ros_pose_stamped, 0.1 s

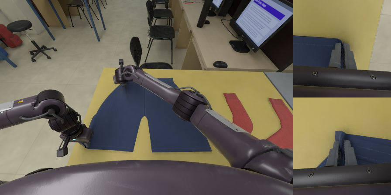R 666 153 164, 59 14 -79, 23 -97 0, 9. L 256 289 161, -16 0 -99, 5 100 0, 5. Base. Head 0 55. Camera 126 2 739, 57 0 -82, 0 -100 0
right_pose: {position: {x: 0.6665, y: 0.1530, z: 0.1635}, orientation: {x: -0.941, y: -0.112, z: -0.318, w: 0.038}}
right_gripper: {position: 0.0091}
left_pose: {position: {x: 0.2555, y: 0.2887, z: 0.1605}, orientation: {x: -0.023, y: -0.996, z: 0.000, w: 0.082}}
left_gripper: {position: 0.0049}
base: {forward: 0.0000, left: 0.0000, turn_left: 0.000}
head: {pan: -0.001, tilt: 0.961}

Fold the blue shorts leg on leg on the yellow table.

right_pose: {position: {x: 0.6667, y: 0.1522, z: 0.1599}, orientation: {x: -0.941, y: -0.112, z: -0.316, w: 0.036}}
right_gripper: {position: 0.0041}
left_pose: {position: {x: 0.2544, y: 0.2902, z: 0.1577}, orientation: {x: -0.022, y: -0.996, z: -0.004, w: 0.087}}
left_gripper: {position: 0.0028}
base: {forward: -0.0002, left: 0.0000, turn_left: 0.000}
